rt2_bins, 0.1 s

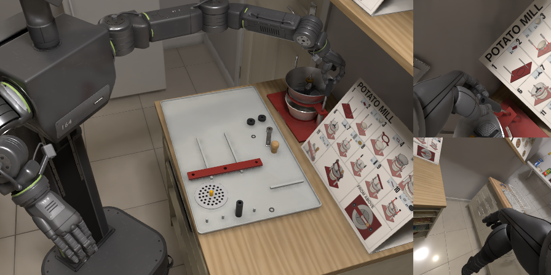R 401 -299 318, 0 0 -100, 100 0 0, 81, tips 13 -10 103, 18 89 104, 3 90 105, -11 90 102, -24 88 86. L 607 572 228, 3 -1 -100, -75 -67 -1, 12, tips 13 -27 104, 20 -52 105, 6 -53 105, -8 -36 47, -18 -35 42. Base. Camera 848 -521 1012, -38 60 -70, 84 54 0

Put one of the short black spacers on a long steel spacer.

0 128 128 128 128 128 128 0 128 128 128 128 128 128 128 128 128 128 128 128 128 128 128 128 128 127 128 128 128 255 128 128 128 128 128 128 128 128 128 128 128 128 128 128 128 128 128 128
